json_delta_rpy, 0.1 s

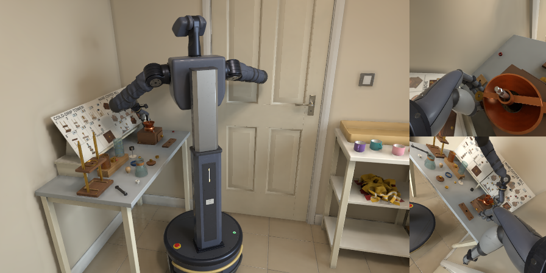R 360 -111 1047, 0 0 -100, 18 98 0, 96, tips 15 -12 123, 21 106 124, 4 106 125, -13 107 122, -28 104 102. L 592 261 864, -3 -1 -100, -76 65 1, 19, tips 14 -28 124, 25 -62 126, 5 -63 125, -10 -41 58, -22 -41 53. Base. Camera -1477 403 1541, 89 -26 -36, -29 -96 -3

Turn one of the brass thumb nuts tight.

{"left": {"grip": 0.27, "thumb": {"thumb_x": 2.0, "thumb_y": -0.2, "thumb_z": 0.0}, "index": {"index_x": -1.6, "index_y": -0.9, "index_z": 0.0}, "middle": {"middle_x": -2.0, "middle_y": 0.4, "middle_z": 0.0}, "ring": {"ring_x": 0.0, "ring_y": 0.0, "ring_z": 1.0}}}
